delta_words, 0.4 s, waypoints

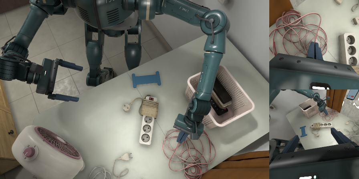R -210 595 283, 86 52 0, 0 0 -100, 110. L 193 853 126, -22 86 -46, -91 -1 42, 2. Camera 911, -1 92 40, 100 1 0

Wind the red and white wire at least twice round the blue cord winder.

R up 2 L up 2 tipaway 0 close 2
